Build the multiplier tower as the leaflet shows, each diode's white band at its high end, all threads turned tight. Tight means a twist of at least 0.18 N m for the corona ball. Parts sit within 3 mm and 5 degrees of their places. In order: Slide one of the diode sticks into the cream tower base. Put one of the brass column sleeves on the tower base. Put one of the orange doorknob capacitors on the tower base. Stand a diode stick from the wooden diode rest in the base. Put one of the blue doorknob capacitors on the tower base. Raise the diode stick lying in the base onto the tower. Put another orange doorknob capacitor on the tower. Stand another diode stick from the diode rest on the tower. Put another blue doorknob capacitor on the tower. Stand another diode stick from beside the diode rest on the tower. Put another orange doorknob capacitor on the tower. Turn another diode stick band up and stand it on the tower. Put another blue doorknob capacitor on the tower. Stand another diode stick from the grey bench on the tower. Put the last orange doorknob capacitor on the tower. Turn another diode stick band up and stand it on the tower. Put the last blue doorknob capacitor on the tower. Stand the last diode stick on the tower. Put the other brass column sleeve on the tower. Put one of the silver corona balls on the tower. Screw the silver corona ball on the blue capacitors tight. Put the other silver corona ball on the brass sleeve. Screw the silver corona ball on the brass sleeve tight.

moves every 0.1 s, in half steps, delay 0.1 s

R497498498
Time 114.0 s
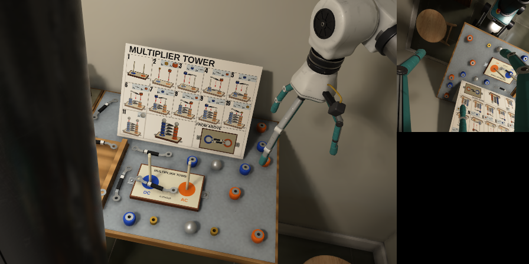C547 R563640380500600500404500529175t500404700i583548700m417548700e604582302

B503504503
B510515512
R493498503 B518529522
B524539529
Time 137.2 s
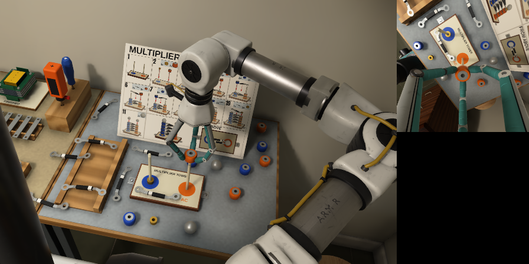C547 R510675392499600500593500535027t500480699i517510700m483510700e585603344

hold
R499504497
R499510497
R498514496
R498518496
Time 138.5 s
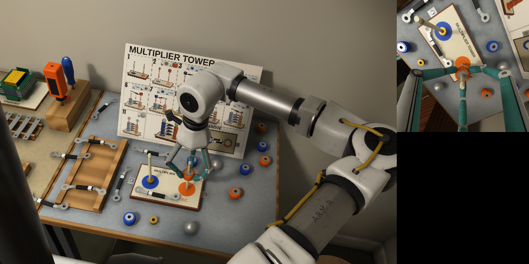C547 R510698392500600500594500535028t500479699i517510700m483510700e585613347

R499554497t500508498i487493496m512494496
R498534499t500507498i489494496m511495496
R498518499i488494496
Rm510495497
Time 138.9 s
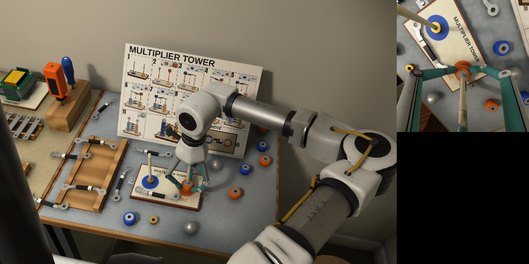C547 R510709392500600500594500535028t500479699i517510699m483511700e585618348

hold
hold
Rt500505499i491496498m508496498
R498500499t500502499i497498499m503499499
Rt500499500i501500500m499500500
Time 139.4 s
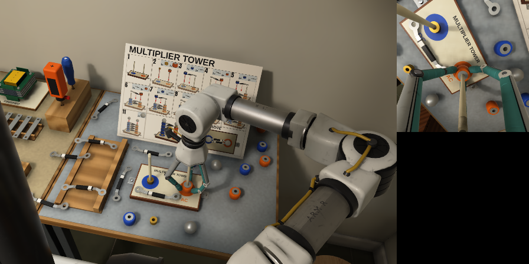C547 R510711392499600500594500535028t500479699i517510700m483511700e585619348

R498496499t500499500i501501500m499501500
R498484499t500498500i501501500m499501500
R498466499t500498500i502501500m498501500
R497432498500494500500t500495500i505503500m495503500
R497398498499488497500i505503500
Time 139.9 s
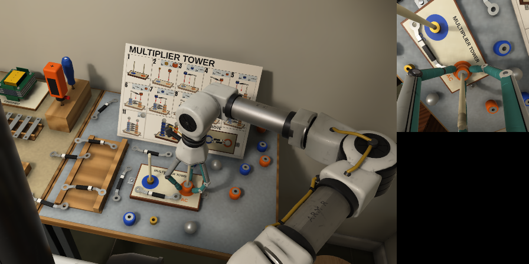C547 R510709392499600500594500535033t500476699i520511700m481512700e585618348

R497368498499478497500m497501500e496440488
R491350499499470494500
R472348498499464494500m499500500
R445360496497460493500
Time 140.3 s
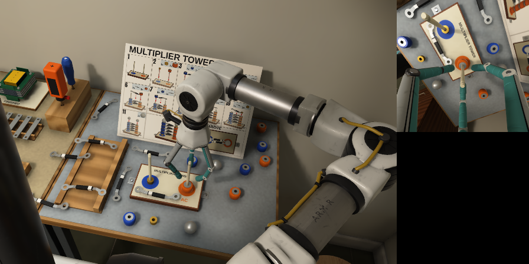C547 R510691392501600500590499544043t500472699i524514700m476514700e585610346

R405406493497454493500
R371456494496452492500e400464575
R350504492496450492500e383482587
R341532491496448492500e371496589
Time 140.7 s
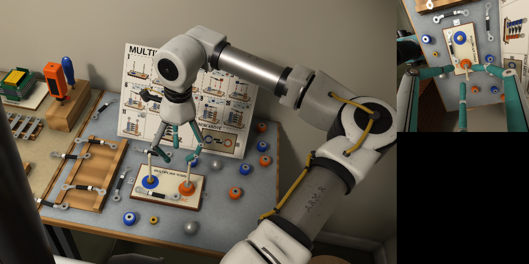C547 R498674392504600500576497564044t500472699i524514700m475514700e574601353

R341546491495448494500e364512586
R341552491495448494500e359518575
R341554491495450494500
R341554491496452495500
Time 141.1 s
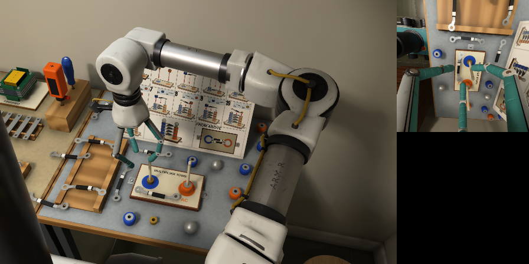C547 R473680391509600498555497584044t500472699i524514700m475514700e552601368

R343556489495454497500
R350564489495458497500
R373578491495464497500
R399588492497470498500
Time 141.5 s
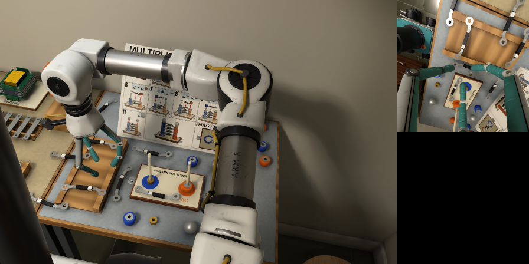C547 R449689390513599497531498595044t500472699i524514700m475514700e526606376

R437580493498478499500
R469564496500486500500
R491538496
hold
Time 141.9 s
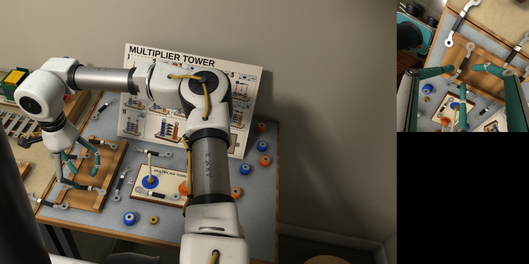C547 R436702389515599497518500598044t500472699i524514700m475514700e513615379

hold
hold
hold
R498512499498500499500t500502501i497498500m503498500
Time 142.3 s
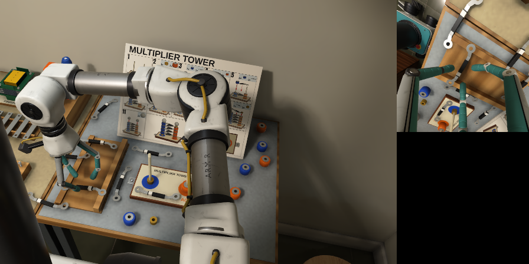C547 R436704389514599498517500599044t500472699i524514700m475514700e512616379

R499526497499500497500t500504501i495497500m505497500
R499536497t500505500
R501534498t500506500i495497500m505497500
R504528498t500506500i495497500m505497500
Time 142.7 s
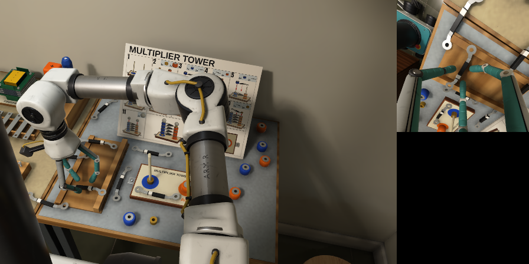C547 R436708388515599497517500599033t500477700i520512700m480512700e512618379

R504520498t500505500i495497500m505497500
R501512498t500506500i495497500m505497500
Rt500506500i495497500m505497500
Rt500506500i495497500m505497500
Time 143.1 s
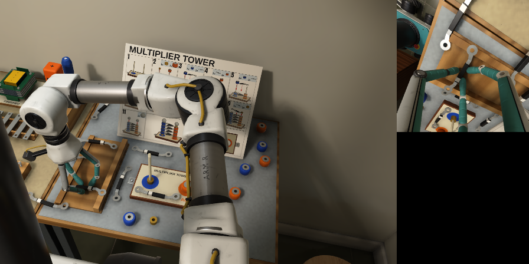C547 R437712388516599497517500599017t500485700i513508700m487508700e512620380

Rt500501500i495497500m505497500
Ri495496499m500499499
Ri494496499
R497496498t500505498i497497498m504497498
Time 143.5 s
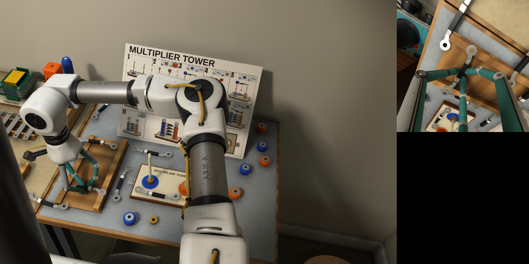C547 R437712389516599498517500599012t500485700i509506700m490506700e512620380

R497484498t500511496i491494496m512493496
R498466499t500517494i485489492m518489493e499480497
R512436503498500499500t500519493i481486491m518487492e516462494
R533410505i482487491m517487492
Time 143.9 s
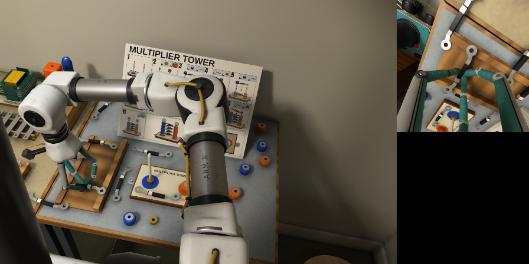C547 R437709389516599497517500599005t500487699i505505699m495505698e512619380

R567396512
R597394513497500501500
R624400517
R636406518497500501500
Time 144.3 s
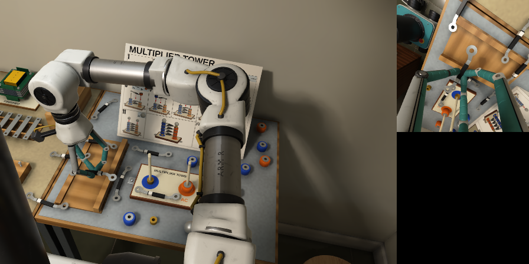C547 R448694391515599497517501599004t500488699i504505698m496505698e521610378

R640412518496500499500
R643414518496500499500
R643418518496500499500e623468448
R643424518496500499500e619474443
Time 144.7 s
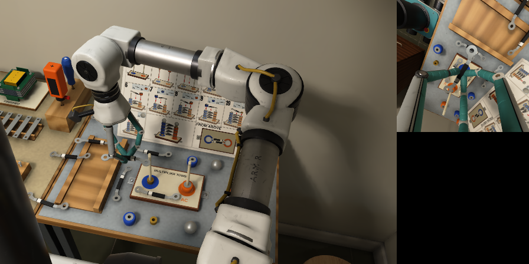C547 R471679394514599495516503599004t500488699i504505698m496505698e542604372

R635450515e608488445
R621480515e593504452
R584510512498500499500e563514468
R545526504
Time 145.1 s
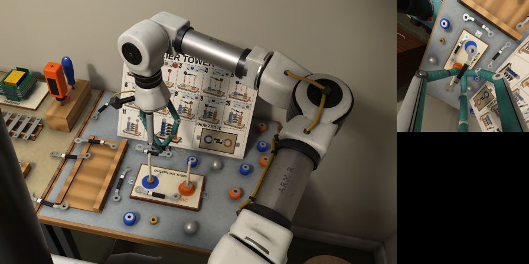C547 R492672397514599493516504599004t500488699i504505698m496505698e560601363

R516528501
R503518499
R498508499
hold
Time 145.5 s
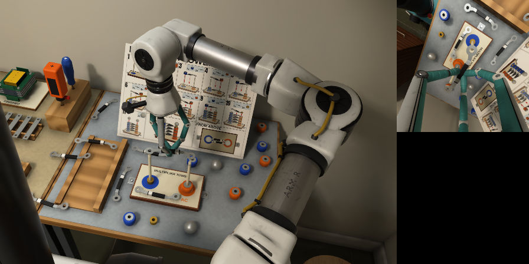C547 R496676397514599493516505599004t500488699i504505698m496505698e565603362

hold
hold
R497502501496502499500
R497506501492502502500
R497508501
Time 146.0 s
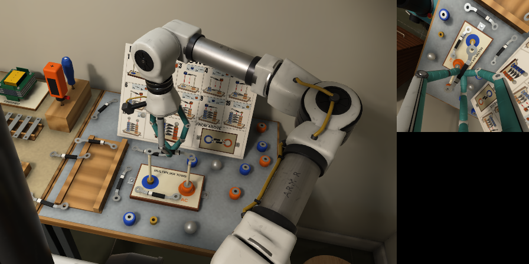C547 R496677397514599492517505598004t500488699i504505698m496505698e565603362

R497510501
R498510499
R497512498
R498512499
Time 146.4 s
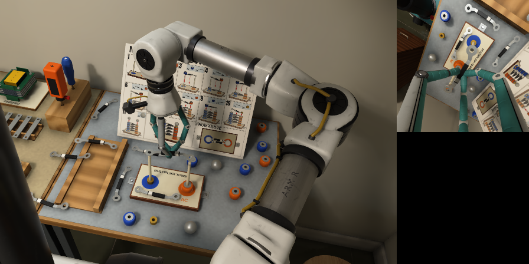C547 R496679397514598489517509598004t500488699i504505698m496505698e564605362

R498512499
hold
hold
hold
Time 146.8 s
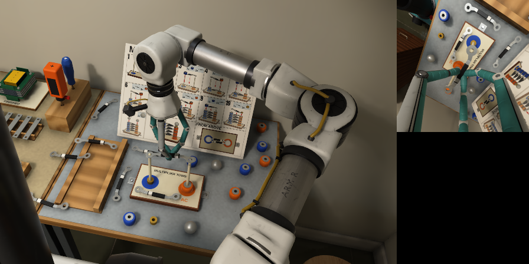C547 R496681397514598489517509598004t500488699i504505698m496505698e564606363

hold
R497504498
R497510498
R497514498
R498514499
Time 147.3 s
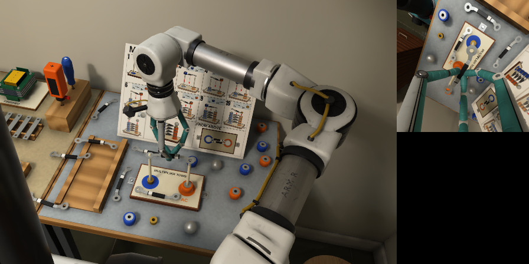C547 R496682397514598489517508598004t500488699i504505698m496505698e564607363

R498510499
hold
hold
hold
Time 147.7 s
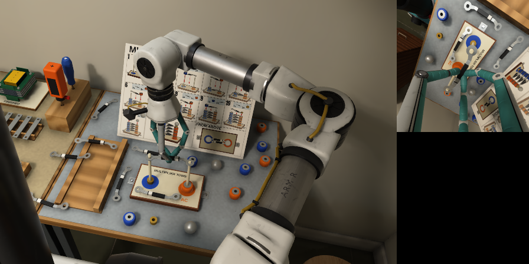C547 R496684397514598489517509598004t500488699i504505698m496505698e564608363

R497498498
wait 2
R497500498
R498502499
R498510499
R499514497
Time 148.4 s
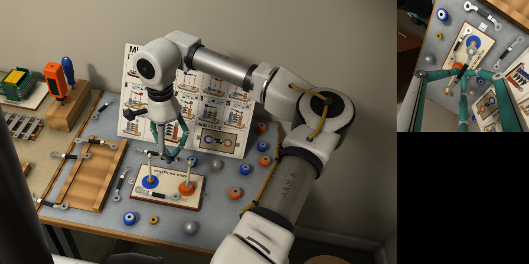C547 R496684397514598489517509598004t500488699i504505698m496505698e564608363

R499512497
hold
R497502498
hold
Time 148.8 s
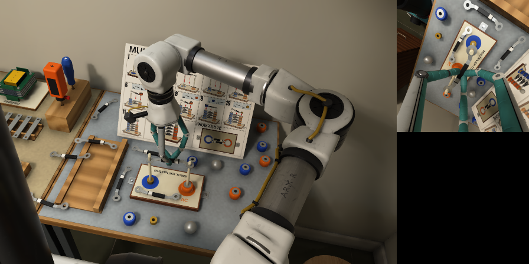C547 R496686397514598489517509598004t500488699i504505698m496505698e565609363

hold
hold
R498530499
R498564499
R498598499e500548510
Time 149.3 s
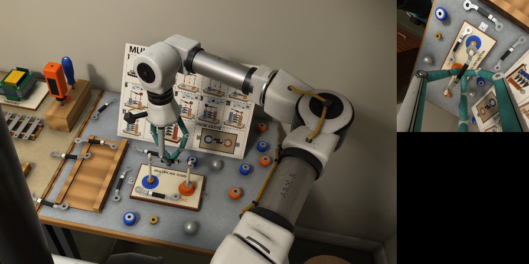C547 R496687397514598489517508598004t500488699i504505698m496505698e565610363

R498610499e497554512
R498594496e500542507
R498568496e498534506
R497542498
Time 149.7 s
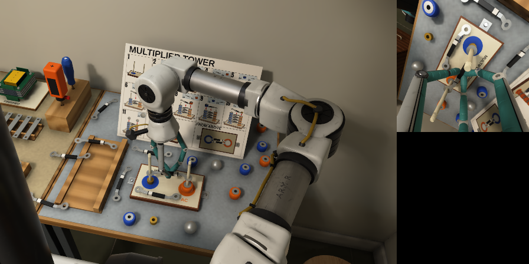C547 R496703397514598489517509598004t500488699i504505698m496505698e564617365

R498524499
R498512499
hold
hold
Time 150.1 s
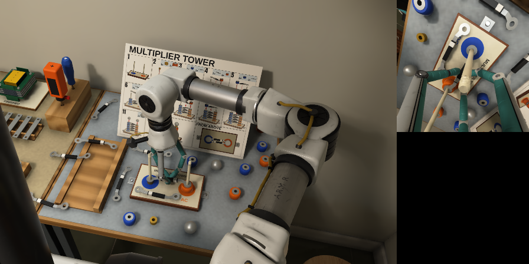C547 R496709397514598489517509598004t500488699i504505698m496505698e564620366

hold
R498500499t500515495i485489493m514490493
Rt500506498i494495497m506496497
Rt500499500i501500500m499500500
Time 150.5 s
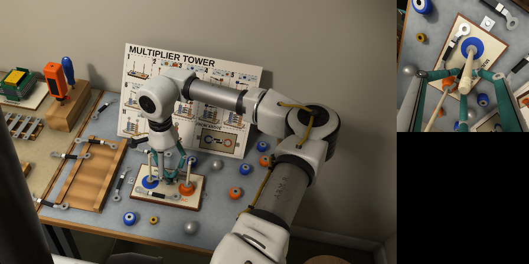C547 R496709397514598489517508598005t500487699i504505698m496505698e564620366

R498496499t500499500i501501500m499500500
R498484499t500499500i501501500m499501500
R504470501500504500500t500499500i502501500m498501500
R525448512503518499500t500496500i504502500m495502500
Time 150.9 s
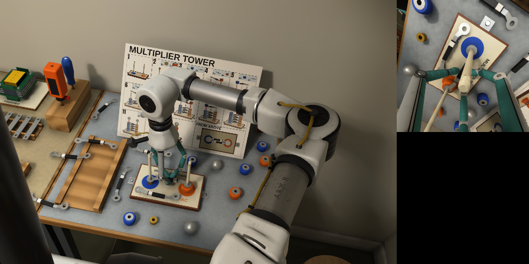C547 R496709397514598489517509598009t500485700i506507699m494507698e564620366

R552434526507536497500t500490500i512505501m488505501
R578428541511560495500t500486500i516507501m484507501
R595430548513578495500t500484500i517508501m483508501
R600434552515594496500t500487500i514507500m486507500
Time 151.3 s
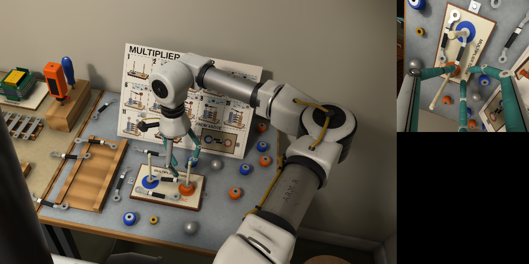C547 R505699402513599490538505592039t500472700i521513700m479513699e569616362

R600438552515602496500t500494500e548472455
R599442550515608496500e541472458
R595444548515610496500
R592446546515610496500
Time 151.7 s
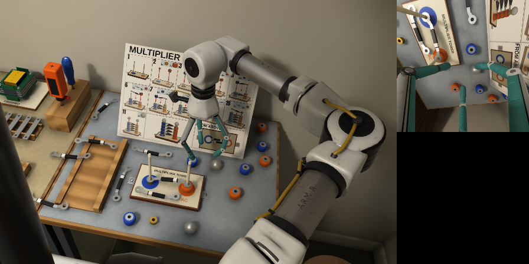C547 R521690411509599492582497557061t500463700i532519700m468519699e577611355

R590448545514612497500
R589448547514612497500
R589448547513614499500
R589446544511612498500
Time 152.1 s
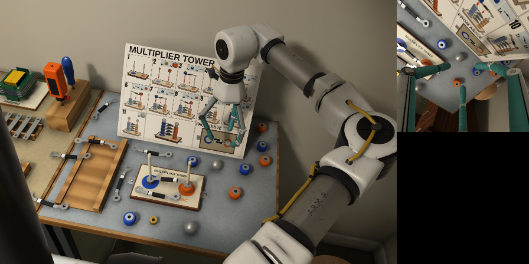C547 R536681419506600494600494499061t500463700i532519700m468519699e582608349

R590446545510612500500e511484483
R592446546510612500500e502480489
R595446548509610501500
R602454553509606501500
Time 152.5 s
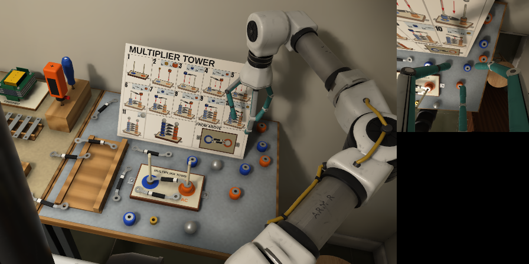C547 R551673426503600497580496440061t500463700i532519700m468519699e583606346

R605472555506602502500
R594522547506588502500
R574576536504570501500
R547622523503544499500
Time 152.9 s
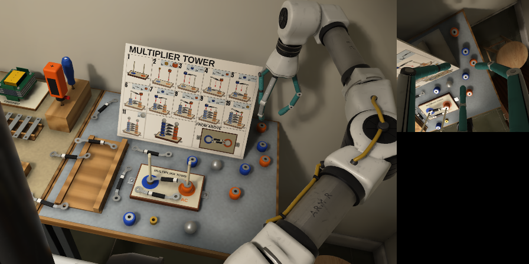C547 R567672435500600499537499407061t500463700i532519700m468519699e582605347

R524644511503524499500
R506646502
R499636497
R498606496
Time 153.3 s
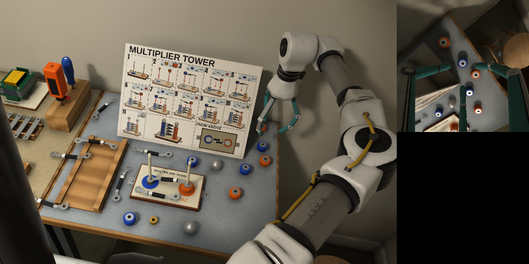C547 R571694437500600500523500403061t500463700i532519700m468519699e584615349

R497576498e499536509
R497542498e497518508
hold
hold
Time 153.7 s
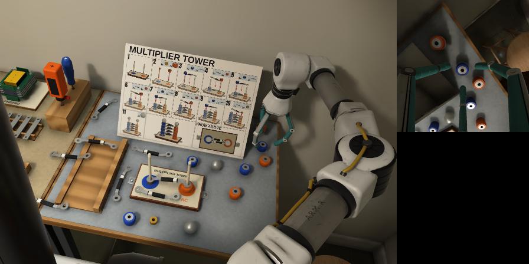C547 R571706437500600500523500403061t500463700i532519700m468519699e585621349

hold
hold
R498508499t500503500i497498500m502499500
R498522499t500505500i496497500m504498500
R498530499t500505500i495497500m504497500
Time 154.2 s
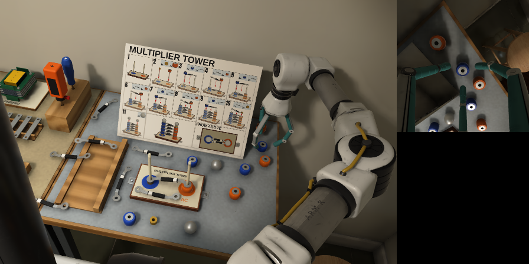C547 R571707437500600500523500403060t500464700i531518700m469518699e585621349

R498532499t500505500i495497500m504497500
R498524499500500500500t500505500i495497500m504497500
R498518499t500505500i495497500m504498500
Rt500505500i495497500m504498500
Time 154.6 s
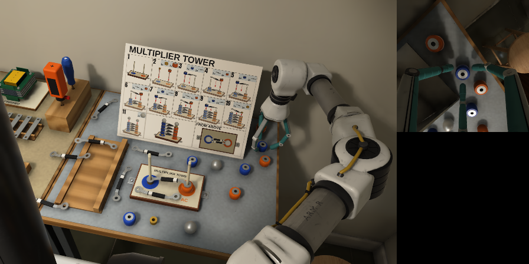C547 R571712438500600500523500403046t500471700i525514700m474515699e585624350

R497504498t500505500i495497500m504498500
Rt500505500i495497500m504498500
Rt500505500i495497500m504498500
Rt500501500i495497500m504498500
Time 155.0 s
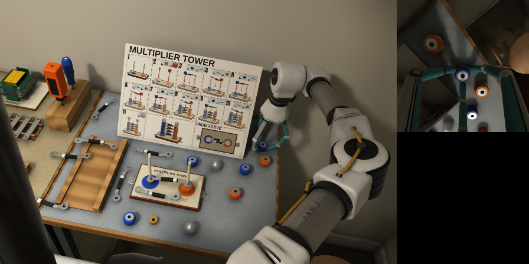C547 R571714438500600500523500403033t500477700i518511700m479512699e584625350

Ri500500499m504498500
R498496499t500505499i495497498m504498499
R498484499t500510497i490494496m508495497
R498466499t500510497i488493496m508495497
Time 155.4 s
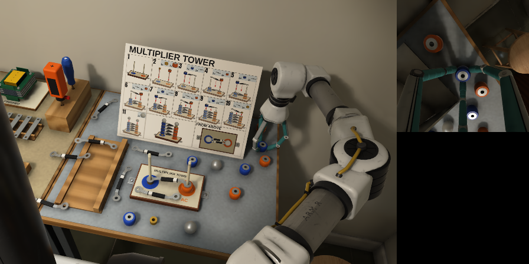C547 R571714438500600500523500403029t500479700i517510700m481511700e584625350

R497430498m509495497
R497398498500502500500t500507498i489492496
R497366498500504500500t500508498i488491496m510495497
R493348495500506500500t500509497i487490495m511494496
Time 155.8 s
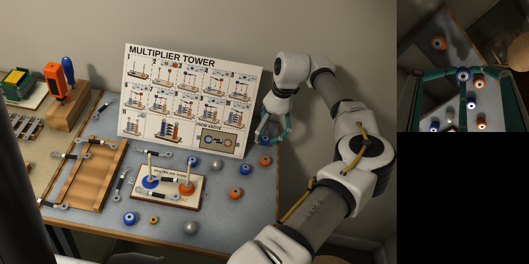C547 R571703438500600500523500403028t500480699i517511699m481511699e585621349

R479342488500506500500t500510497i486490495m513493496
R459348479500508500500t500511497i485490495e490430493
R421378463498508499500
R390414449498510499500
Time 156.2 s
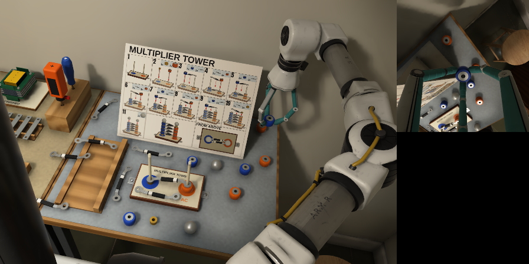C547 R568679436500600501519501402027t500480699i517510700m482510699e584611347

R366454437498510499500
R358480432500510500500
R353496428500510500500
R348500428499510502500
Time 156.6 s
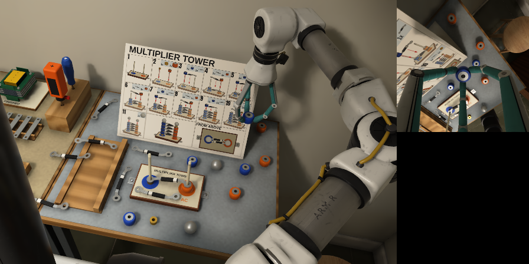C547 R547672427500600501514500401027t500480699i517510700m482510699e584604345

R347502427499510502500m514494495e481484514
R347504427499510502500
R348506428499510502500t500509497i487491495m512495496
R348506428499510502500t500510497i485490494m513493495
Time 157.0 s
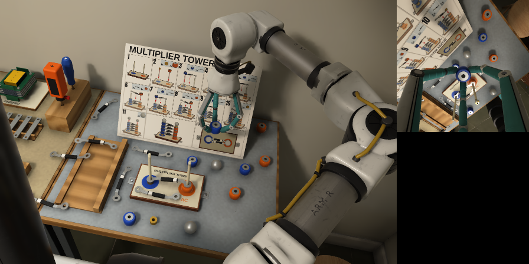C547 R523673416500600501508501400027t500480699i517510700m482511699e581601347

R350504429499508502500t500507498i489492496m508496497
R350504429499508502500e444478539
R358504432
R370504438500506500500
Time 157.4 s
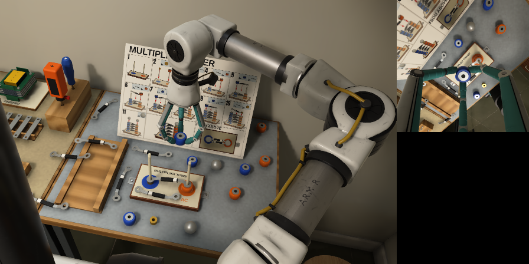C547 R499674405500600501503501400028t500480699i517510700m482511699e573598353

R398504450
R430502464t500508498i487491495m511495497
R460502480t500507498m510495497
R481504489t500508498i486491495m511494497
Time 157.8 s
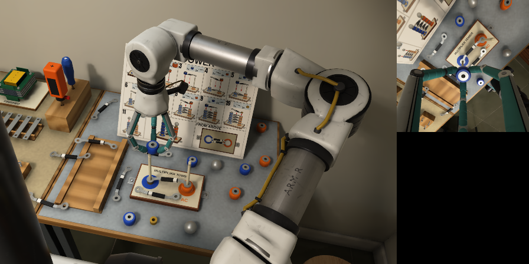C547 R484674397501600500501500400028t500480699i517510700m482511699e564594358

Rt500510497i485490494m513494496
R497500498499500502500i484490494
hold
Ri485490495m513494496
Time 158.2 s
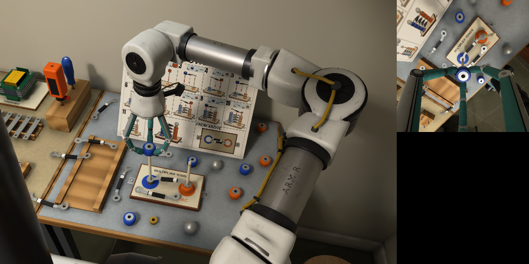C547 R482675396500600500501500400027t500480699i517510700m482511699e563595359

hold
hold
R498504499
R497510501501500498500
R497516501
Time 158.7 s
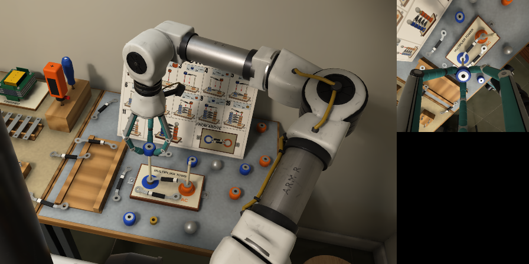C547 R482676397500600500501500400027t500480699i517510700m482511699e563595359

R497520498
R497528498
R498542496
R498568499
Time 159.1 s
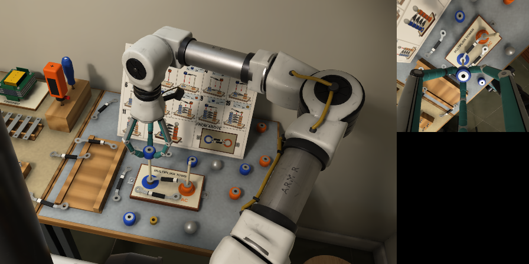C547 R482679397500600500501500400027t500480699i517510700m482511699e563596360

R498594499
R497612498e498554521
R497618498t500506499i488493496m508496498e499554519
R497596498t500507499i488492496m509496498
